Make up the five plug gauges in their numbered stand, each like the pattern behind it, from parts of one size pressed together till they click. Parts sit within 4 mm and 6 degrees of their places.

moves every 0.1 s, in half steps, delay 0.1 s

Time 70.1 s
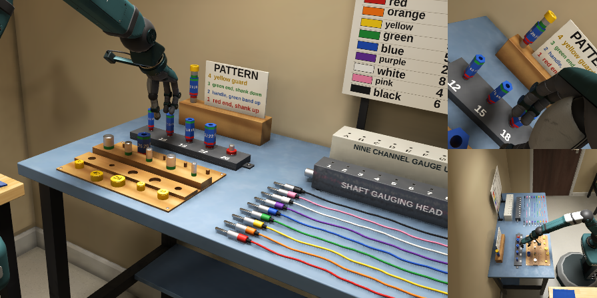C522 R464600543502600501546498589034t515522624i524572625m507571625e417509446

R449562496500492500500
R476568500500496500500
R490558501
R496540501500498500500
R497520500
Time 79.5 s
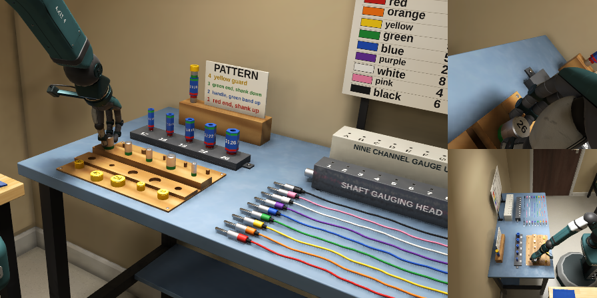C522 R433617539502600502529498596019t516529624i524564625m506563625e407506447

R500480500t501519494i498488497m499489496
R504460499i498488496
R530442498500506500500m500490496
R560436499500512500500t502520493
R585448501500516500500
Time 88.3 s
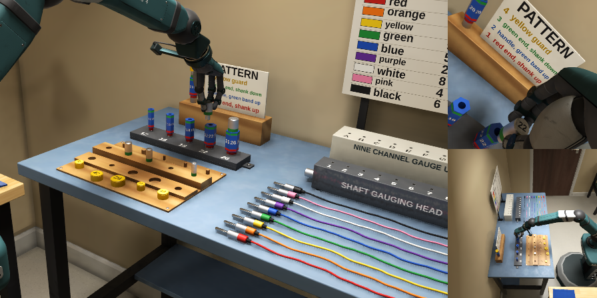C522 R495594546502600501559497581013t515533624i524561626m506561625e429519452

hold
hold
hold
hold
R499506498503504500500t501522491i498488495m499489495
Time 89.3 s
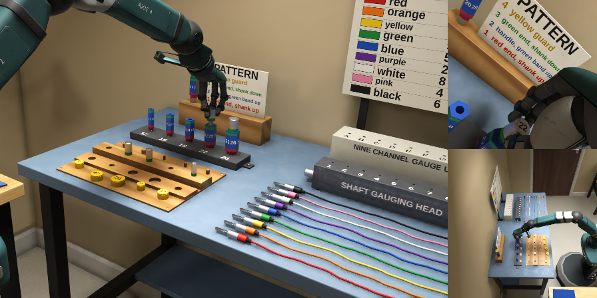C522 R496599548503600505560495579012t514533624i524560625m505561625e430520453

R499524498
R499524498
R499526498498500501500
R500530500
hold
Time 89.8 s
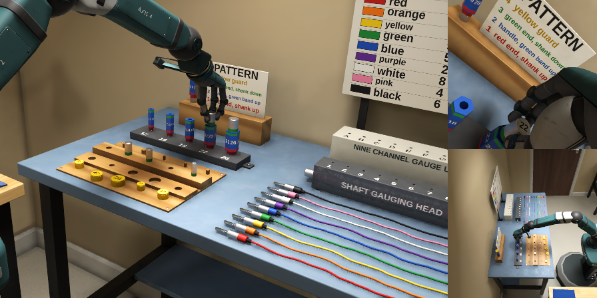C522 R496602548503600505560494579012t514534624i524560625m505561625e430520454

Rt504525490
hold
R499522498
Rt503519493i498491497m500491496
R500512500t501507498i499497499m500497499
R500504500t500499500i500501500m500501500
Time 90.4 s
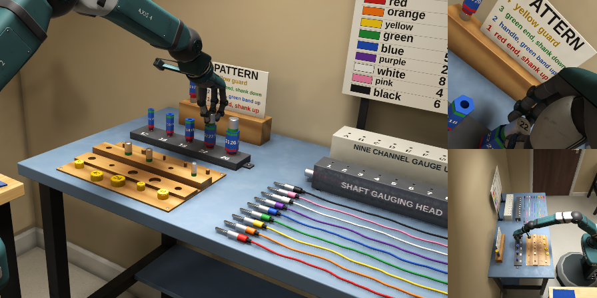C522 R495602547503600505560494579013t514533624i525561625m505562625e430520453

R500502500t500497500i500503500m500503500
Rt500497500
hold
hold
R500498500
R500494500
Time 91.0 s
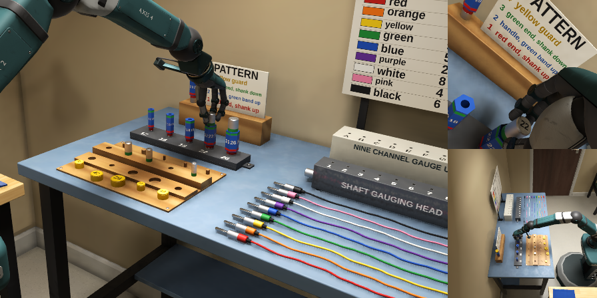C522 R495603547502600505561495579019t514530624i525564625m505565625e430520453

R500478500
R499460498m500499500
R495438497
R482428494500498500500t500499500
R452448483499494498500i500501500m501501500
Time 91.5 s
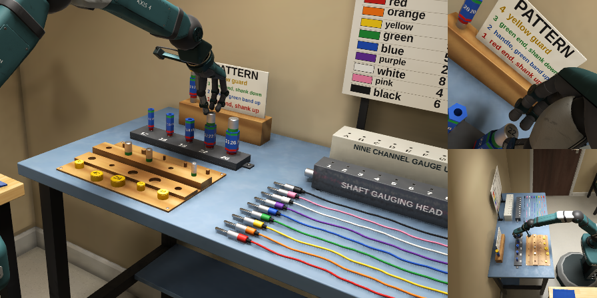C522 R495592547502600505560495580019t514530624i525564625m505564625e428516450

R423480471499490498500t501499500
R409508467499488498500i499501500
R409524467498488501500
R409530470498488501500
R409530470498488501500
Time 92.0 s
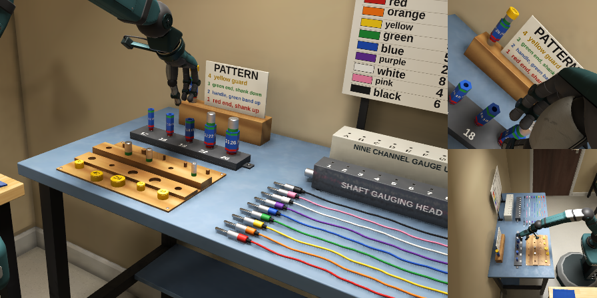C522 R473591539503600505552494585021t515529624i524565625m506565625e416505440

R409532470498488501500
R412538470498488501500
R420550474498488501500
R431562478499488498500
R456570488500492500500
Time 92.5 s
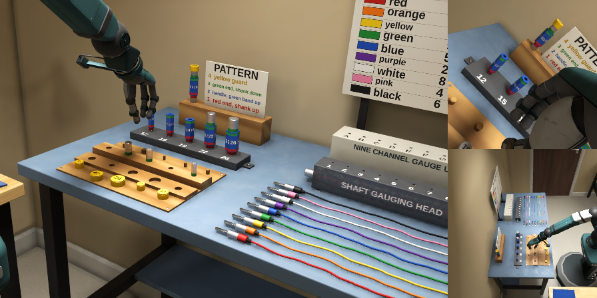C522 R452600532503600504543495590021t515529624i524565625m506565625e409501435

R480572496498496501500
R493562501
R498542501
R500518500
R500506500
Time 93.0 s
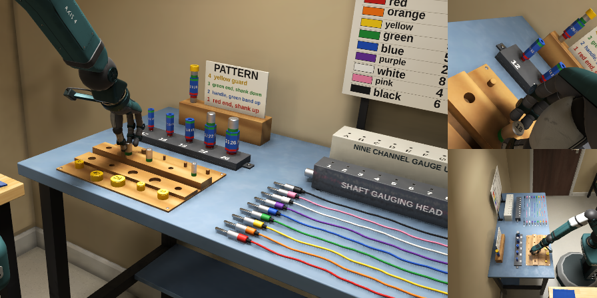C522 R447617530503600504540496592021t515529624i524565625m506565625e411505442

hold
hold
Rt500503500i500496500m500496500
hold
Ri500496500m500496500
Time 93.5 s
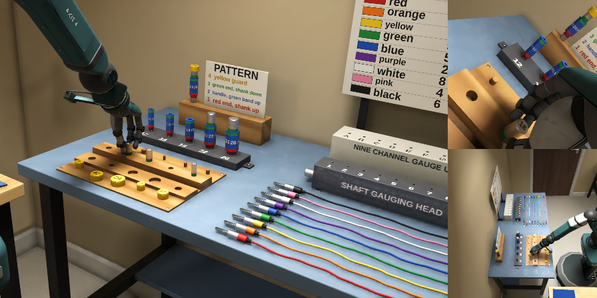C522 R447618530503600504540495592017t515531624i524563625m506563625e411505442

Rt500503500i500495500m500496500
Ri500495500m500496500
Rt500502501i501500500m500496500
Rt500499500i500499499m501500500
Rt501507498i499495498m500498498
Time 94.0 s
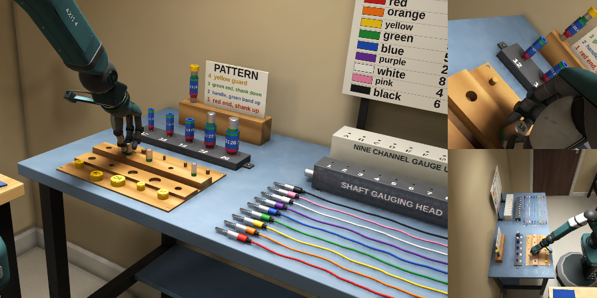C522 R447617530503600504540495592013t515532625i524560625m506559625e411505442

Rt501513495i498492497m500495497
Rt501514496
R500496500m499494498
R500478500i499493498
R507458505t502512496
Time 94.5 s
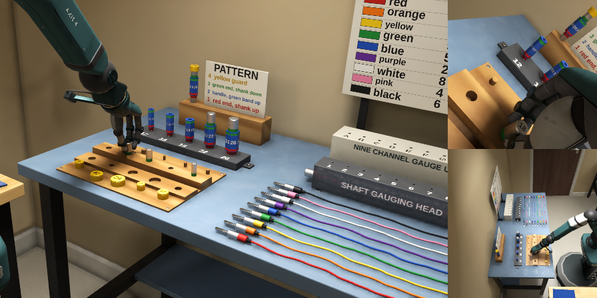C522 R447616530503600504540495592010t515534624i524559625m506558625e410504441

R534446524500504500500
R560442543500508500500t502513496i498492498
R574446555500508500500t502515495i498491497m500494497
R581450557502510499500t502517494i498490497m500493497
R583452560502510499500t502518493i498489496m500492496
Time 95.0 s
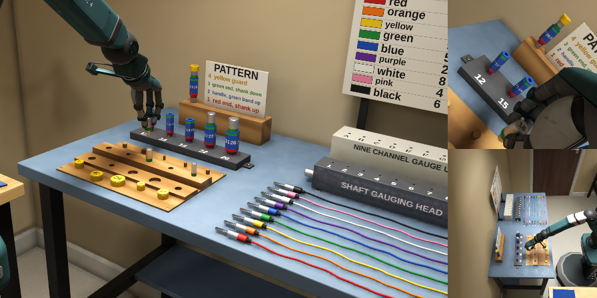C522 R460602540503600504544495590009t515534624i524559625m506558624e413505442

R585456559500508500500t502519493i498488496m500491496
R579464556502508499500
R571478550502506499500
R548500535502504499500
R526520518
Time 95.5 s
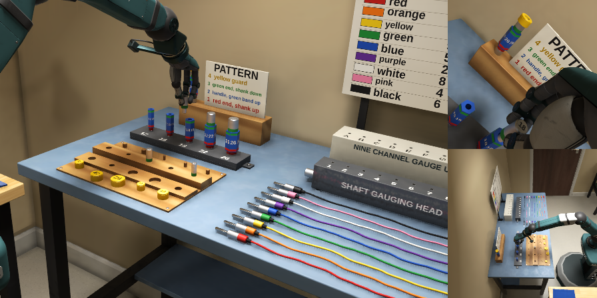C522 R481594556503600503551496586008t515534624i525558625m507558625e424518454

R508518503
hold
hold
hold
R503504500501504502500t502520492
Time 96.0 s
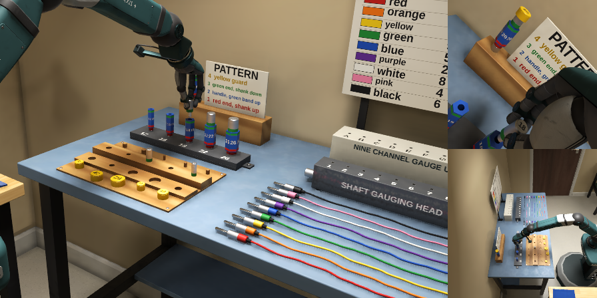C522 R482597556503600504551495586009t515534624i525558625m507558625e425519455

R503510500503506503500t503522492i497488496m499490496
R503512500i497487495
R500514500
R499518498
R499520498
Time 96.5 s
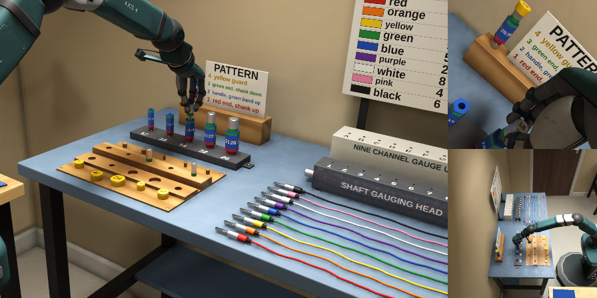C522 R482600556502600505553495585008t515535624i525558626m506558625e425520456

R500524500
R500524500
R499526498
R499528498
R499522498
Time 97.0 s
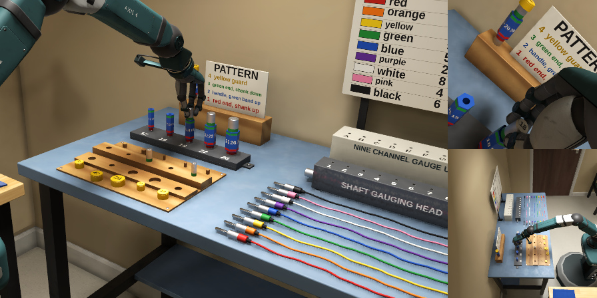C522 R482602556503600506553494585007t515535624i525558625m506558625e426520457

R499522498
hold
hold
R500512500t502516494i497490496m500492496
R500504500t501506498i499497499m500497499
R500502500t500499500i500501500m500501500
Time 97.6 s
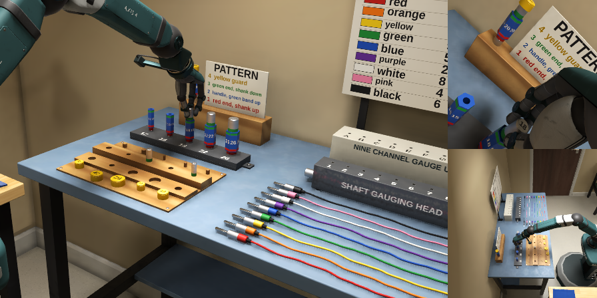C522 R482602556502600506553494585008t515535624i525558625m506558625e426520457

Rt500497500i500503500m500503500
Rt500497500i500503500m500503500
hold
R500498500
R500492500t500501500
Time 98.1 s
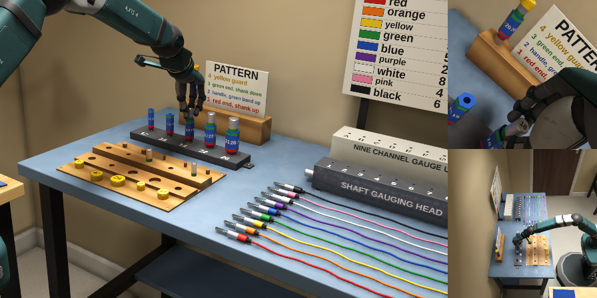C522 R482603556502600505553495585015t515531624i525562626m506561625e426520456

R500478500
R499462498
R495438494i500502500m500501500
R489428484t500499500i499502500
R474454457499498498500i499501500m500502500
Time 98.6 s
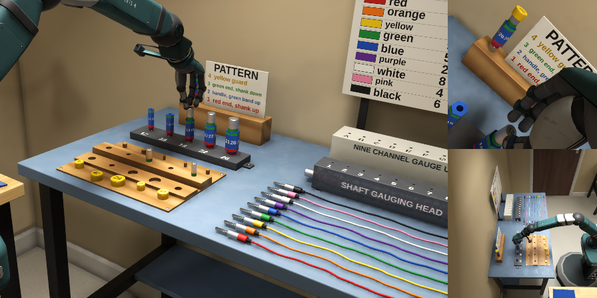C522 R481592555502600505553494585015t515532624i525563626m506562625e423516452

R457492431t500499501
R451518421
R451534421500498500500
R451542424499498498500
R452546425
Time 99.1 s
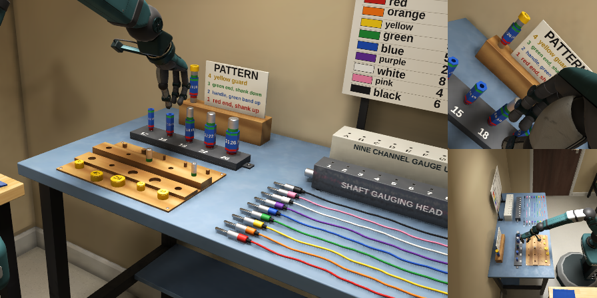C522 R470594536504600505552493585017t515531625i524563626m506563625e414503438

R457554431
R463562442499498498500
R476570463
R489572484
R497560497
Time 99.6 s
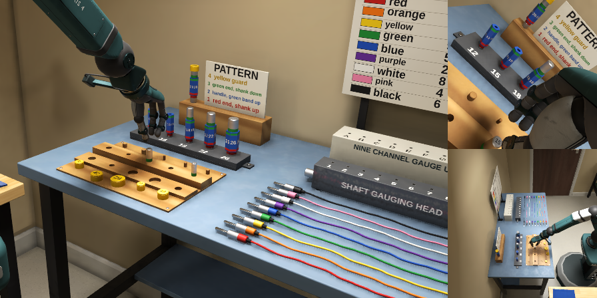C522 R460608522505600506550493586017t515531625i524563626m506563625e412501434

R500542500
R499520498
R500506500
hold
hold
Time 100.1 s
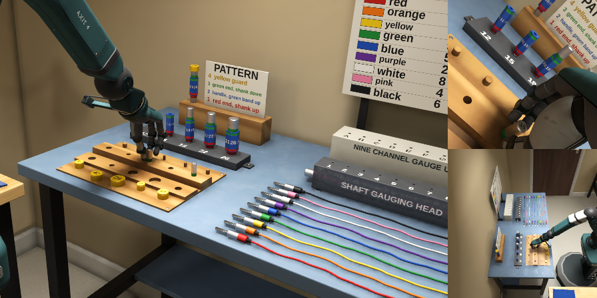C522 R460617521504600505550493586017t515531625i524563626m506563625e415504439

Rt500506500i500494500m500495500
hold
Rt500506500i499494500
Rt500501500i499495500m500495500
Rt500504499i499497499m500499500
Rt501513496i499493498m500496498
